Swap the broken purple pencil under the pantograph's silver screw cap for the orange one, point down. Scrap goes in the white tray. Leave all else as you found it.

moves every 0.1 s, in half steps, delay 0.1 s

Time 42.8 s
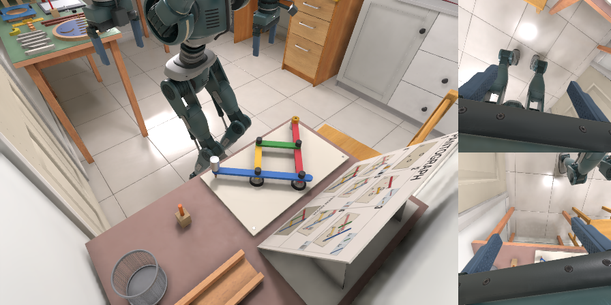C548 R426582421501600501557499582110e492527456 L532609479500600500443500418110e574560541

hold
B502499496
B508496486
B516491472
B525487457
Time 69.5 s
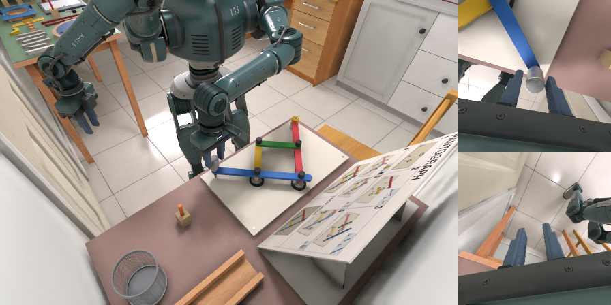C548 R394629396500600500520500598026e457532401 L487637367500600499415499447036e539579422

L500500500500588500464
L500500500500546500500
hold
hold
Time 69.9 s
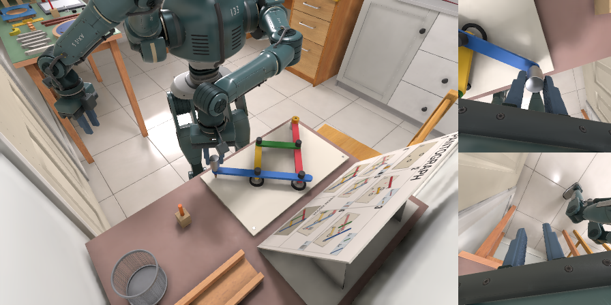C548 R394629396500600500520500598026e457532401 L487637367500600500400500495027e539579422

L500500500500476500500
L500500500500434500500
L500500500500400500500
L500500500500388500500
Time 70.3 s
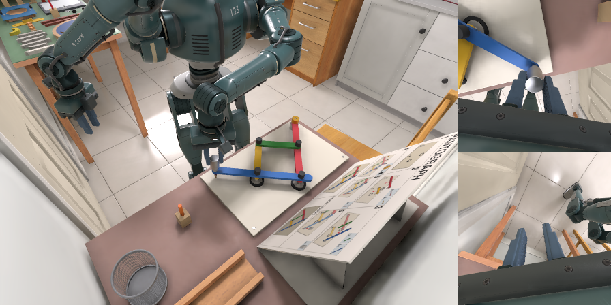C548 R394629396500600500520500598026e457532401 L487637367500600500406500465026e539579422

L500500500500388500500
L500500500502390500500
L500500500502390500500
L500500500500388500500
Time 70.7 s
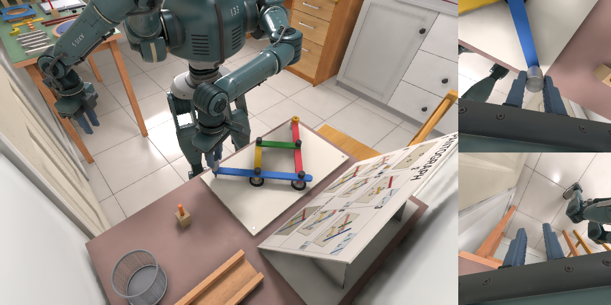C548 R394629396500600500520500598026e457532401 L487637367500600500459500409026e538578422

L500500500500388500500
L500500500500388500500
L500500500500390500500
L500500500500388502500
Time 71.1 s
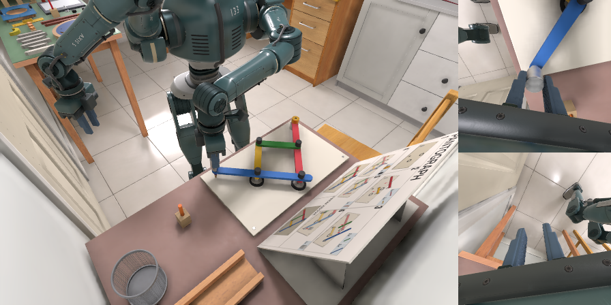C548 R394629396500600500520500598026e457532401 L487637367500600500538500407026e538577422

L500500502500388502500
L500500500502388502500
L500500500502390500500
L500500500500388500500
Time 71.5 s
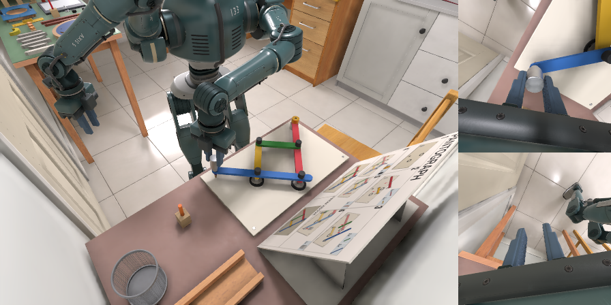C548 R394629396500600500520500598026e457532401 L487637367499600500593501462026e539577422

L498500500500388500500
L500500500500388500500
L500500500502390500500
L500500500502390500500
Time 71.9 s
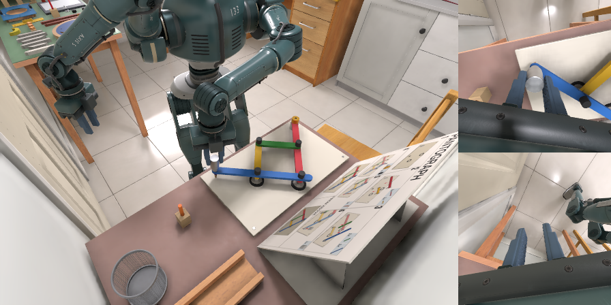C548 R394629396500600500520500598026e457532401 L487637367499600499592501540026e539576422

L500498500502388500500
L500498500500388498500e496486502
L500500500500388498500
L498500500500388500500
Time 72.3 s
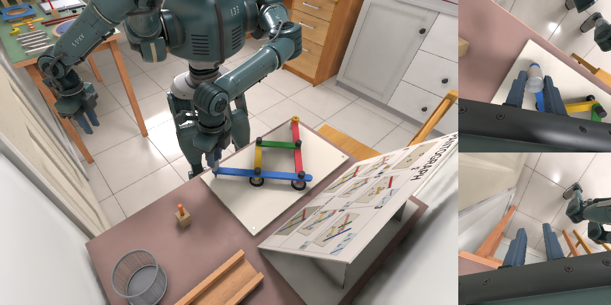C548 R394629396500600500520500598026e457532401 L487637367500600500535500594026e538574423

L498498500500388502500
L500494500502388500500
L502494500502412500500
L500496500500454500500
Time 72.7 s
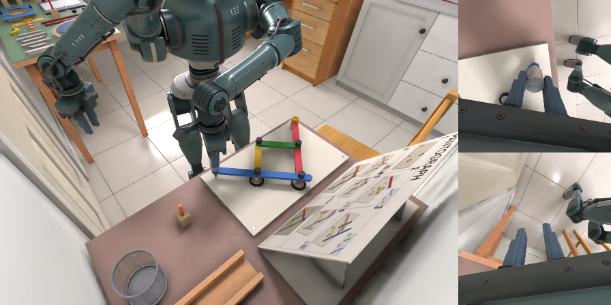C548 R394629396500600500520500598026e457532401 L487637367500600500458500591026e537572423

hold
hold
hold
L500482500
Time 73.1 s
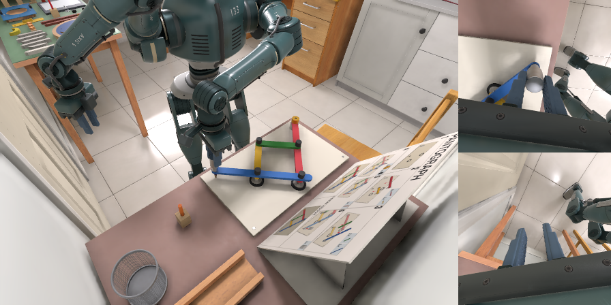C548 R394629396500600500520500598026e457532401 L487636367500600500448500586026e537572423

L500464502
L496448506500506500500
L490446512500516500500
L476462528500538500500
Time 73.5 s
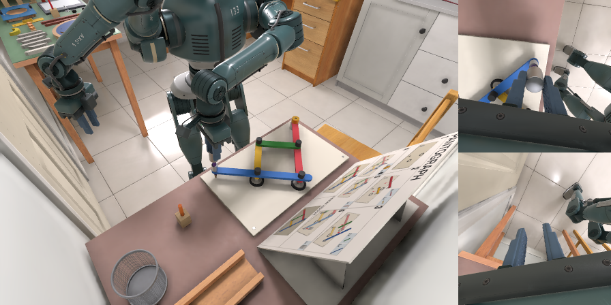C548 R394629396500600500520500598026e457532401 L486627368500600500453500588026e538567424

L464484544500558500500
L459496550502566500500
L462498546502562500500
L470498536500546500500
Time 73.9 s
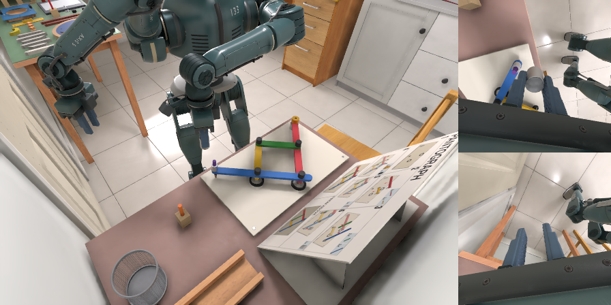C548 R394629396500600500520500598026e457532401 L479625378500600500494500600026e538565424

L480500524500530500500
L490500512500516500500
hold
hold
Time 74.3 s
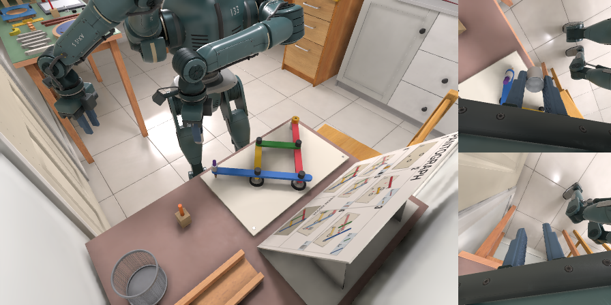C548 R394629396500600500520500598026e457532401 L476625381500600500509500600026e538564424

hold
B500500503
B500501511
B500502522
B501503535
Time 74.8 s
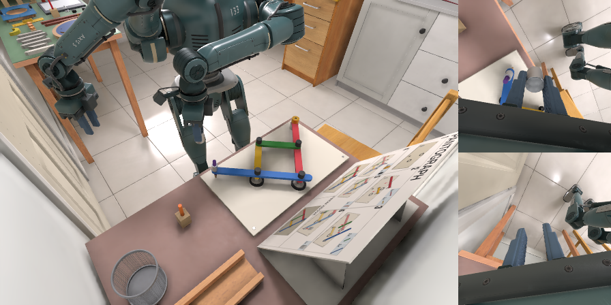C548 R396629395500600500518500598026e459532401 L478625381500600500506500600026e540564426

B501503547
B501504556
B501505564
B502505571
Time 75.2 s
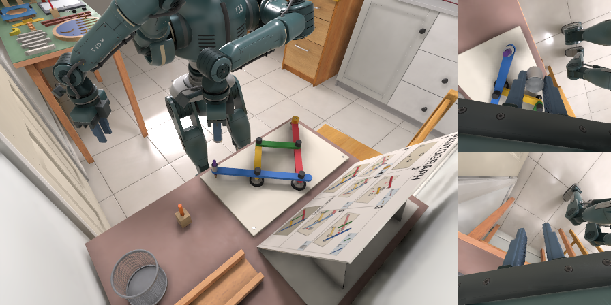C548 R412629384500600500504500600026e475532399 L495625383500600500492500600026e551564437

B502505576
B502506580
B501506581
B501506581
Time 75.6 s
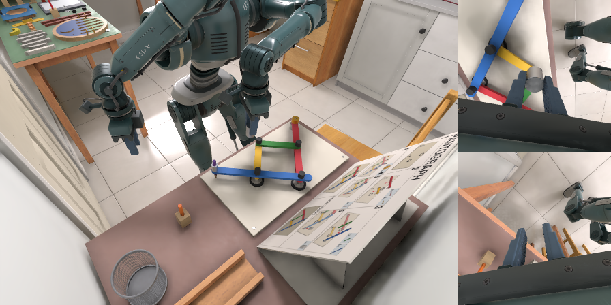C548 R439629373500600500482500598026e498532401 L521625389500600500470500595026e563564455

B502506577
B502505572
B502505566
B501504559
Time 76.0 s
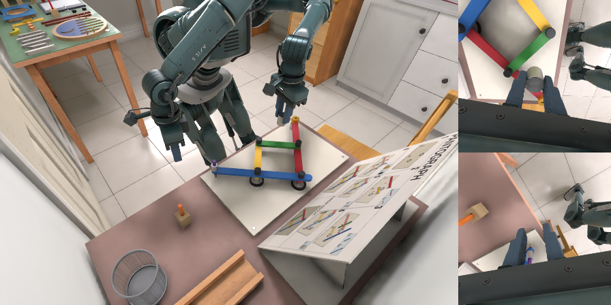C548 R468629367500600500461500592026e519532407 L544625401500600500450500587026e571564474

B501503548
B500502537
B501502525
B500501513
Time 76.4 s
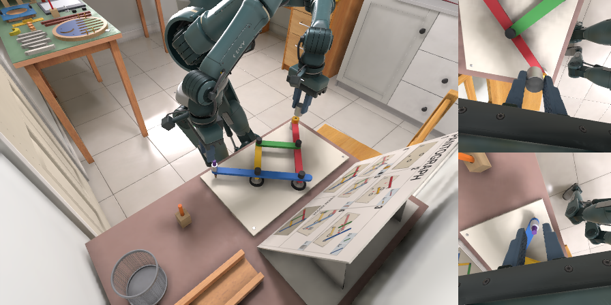C548 R485629367500600500449500586026e529532413 L556625411500600500439500579026e573564485

hold
hold
hold
hold
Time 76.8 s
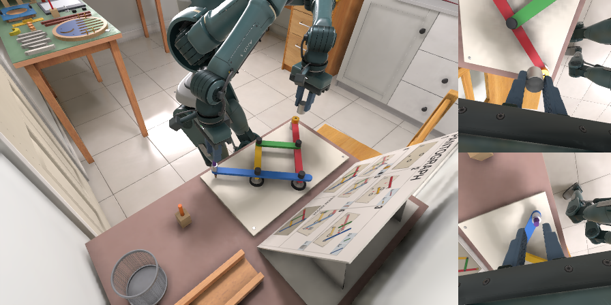C548 R487629367500600500448500585026e529532413 L557625412500600500438500578026e573564485

R500502500500504500494
R500512502500520500500
R500524504500536500500
R502534504500550500500
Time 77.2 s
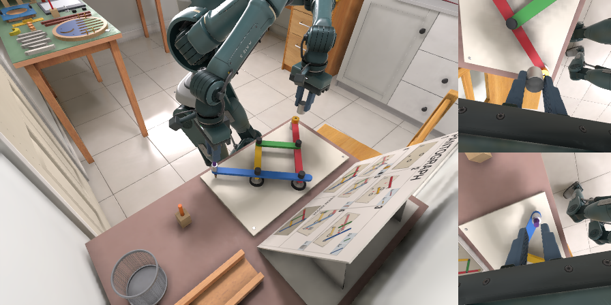C548 R487630367500600500456500590020e531534412 L557625412500600500438500578026e573564485

R502538504500554500500
R500536504500538500500
R500530502500518500487
R500516500
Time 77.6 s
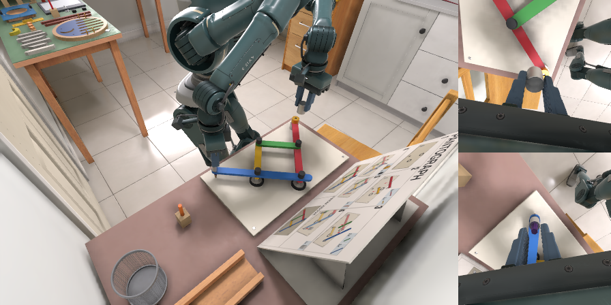C548 R487638368500600500486500599020e533540408 L557625412500600500438500578026e573564485

R500506500
hold
R500502500500500500497
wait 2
R500480500
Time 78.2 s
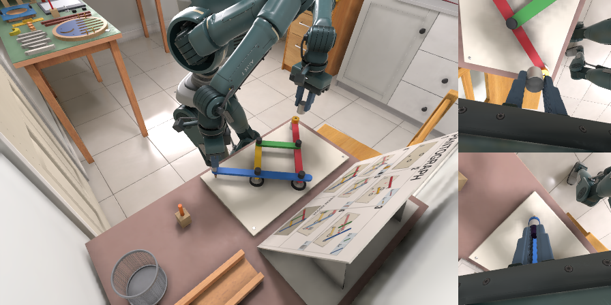C548 R487639368500600500487500599008e534540408 L557625412500600500438500578026e573564485

R500456500
R500438500e494472538
R500430500e492472540
R500428496e494476538
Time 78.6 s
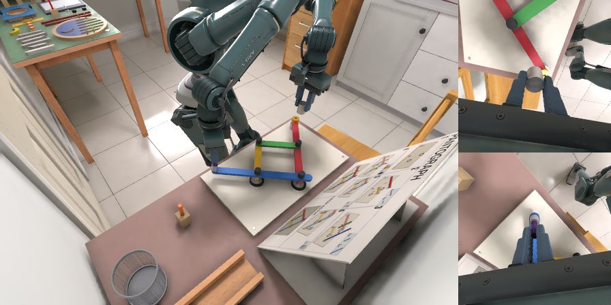C548 R487630368500600500487500599008e533535415 L557625412500600500438500578026e573564485

R500434490500504498500e492482526
R502450464502516494500e486488490
R503468434502530490500e481498450
R505486400500544484500e473506418
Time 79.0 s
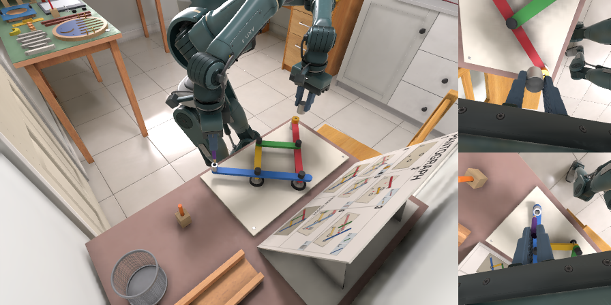C548 R488617363503600500494500600008e530533414 L557625412500600500438500578026e573564485

R509498378498552480500e465514402
R509504368496556478500
R509504364494558478500
R507508364490560478500
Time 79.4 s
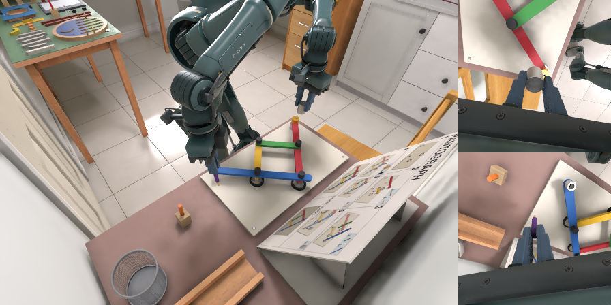C548 R489616338516599495531500595008e523537394 L557625412500600500438500578026e573564485

R507512364488560478500
R507520362486558480500
R504526360484558482500e463544438
R505532362482558484500
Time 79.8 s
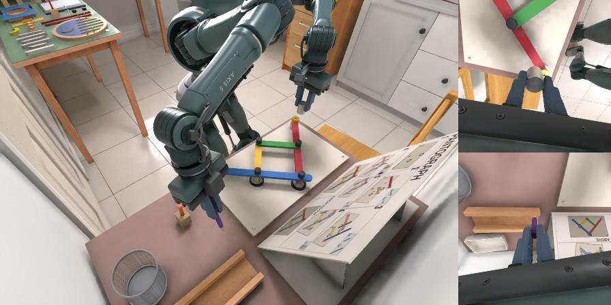C548 R490619310524595479567500574008e515546380 L557625412500600500438500578026e573564485

R503534364480558486500
R503538366480558488500
R501540368480556490500
R501540378480552492500
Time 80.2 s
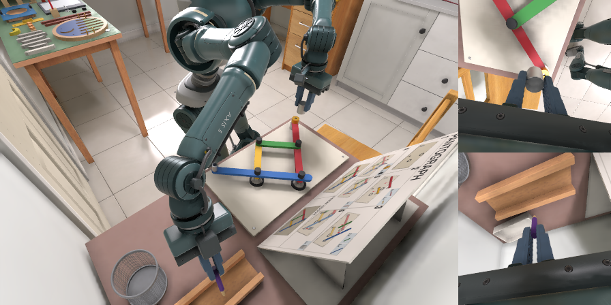C548 R490627282519589458591500540008e509561369 L557625412500600500438500578026e573564485

R501534396480544494500
R499524422484534496500
R499518448490524498500
R500510474494512498500
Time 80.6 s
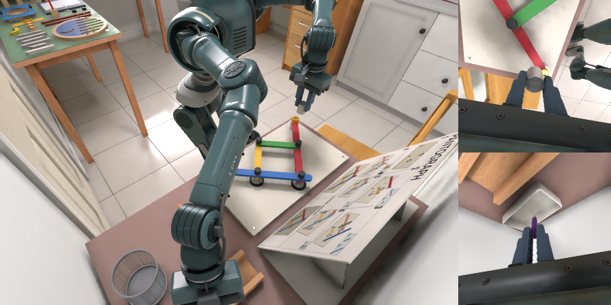C548 R489633262507583445599500513008e504575363 L557625412500600500438500578026e573564485

R502504490
hold
hold
R498512484484500500500
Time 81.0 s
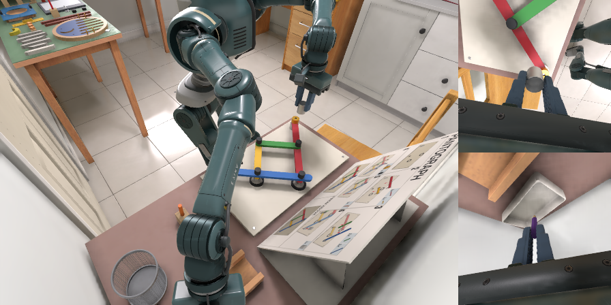C548 R490634260506582443600499509008e503576363 L557625412500600500438500578026e573564485

R496526468470500498500
R494538464468500498500
R494540470474502498500
R496540484484502498500
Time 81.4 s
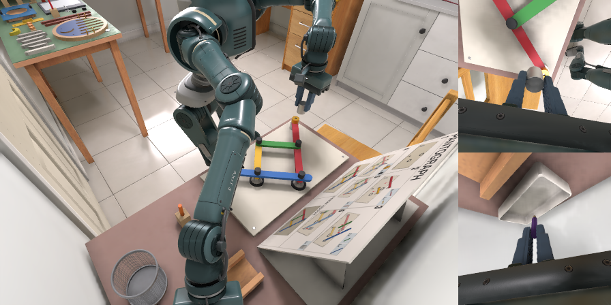C548 R489640254506571429600501510008e503580363 L557625412500600500438500578026e573564485

R498536494492500498500
R500522500
R500508500500500500518
hold
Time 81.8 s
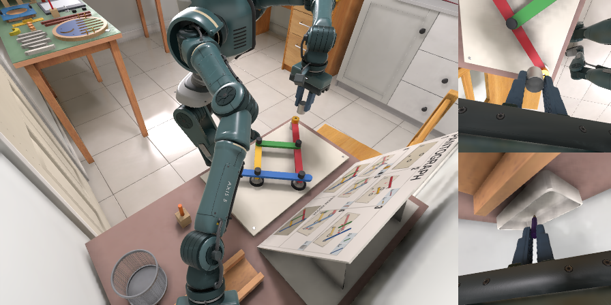C548 R488646253507566426600500509008e502583362 L557625412500600500438500578026e573564485

hold
hold
hold
hold
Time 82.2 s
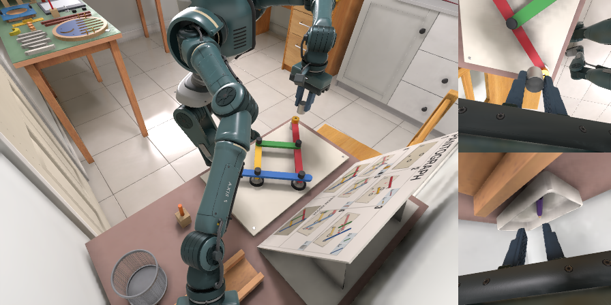C548 R488646253506567426600500509026e502583362 L557625412500600500438500578026e573564485

R498486516508494502500
R494468532518488502500
R489450550528482504500
R485444564534478508500
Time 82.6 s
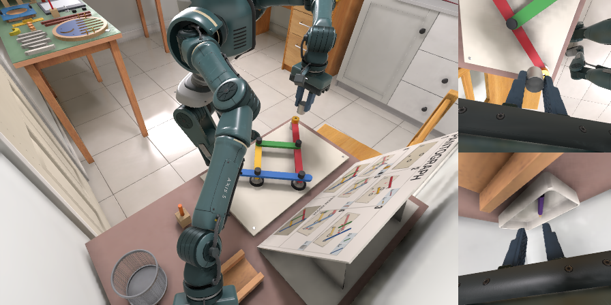C548 R488641257510573432599500514026e503576363 L557625412500600500438500578026e573564485

R481446578536474510500
R477454590536470512500
R469474610534462514500
R463492626532456514500
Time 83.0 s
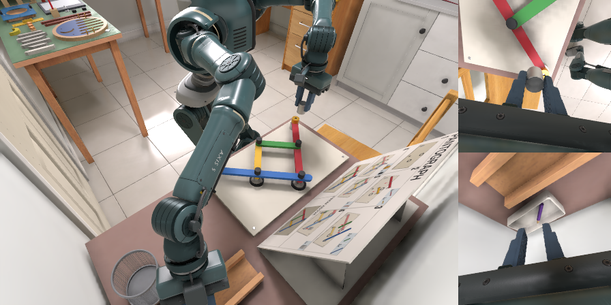C548 R483631274516588455594501534026e505563366 L557625412500600500438500578026e573564485

R461502636530452516500
R461506638530450520500e522458528
R460506640528450522500
R457506636526450524500
